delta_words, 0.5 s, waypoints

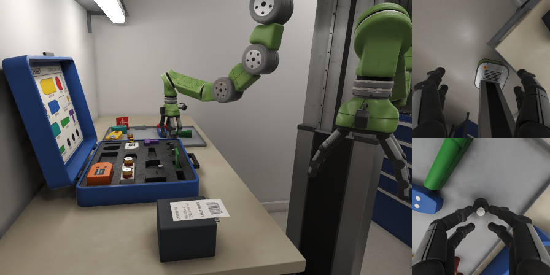R -157 334 1281, 0 100 0, 67 0 -74, 25, tips 19 -21 147, 18 20 147, -18 20 147, -18 -21 147. L 284 199 486, 0 100 0, -80 0 59, 126, tips 18 74 147, 18 -74 147, -18 -74 147, -18 74 147. Base. Camera 1225, 1 26 97, 100 -3 0

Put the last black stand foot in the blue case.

R close 25t500510500i500491500m500491500r500509500 L right 0 tipaway 0 B500500500
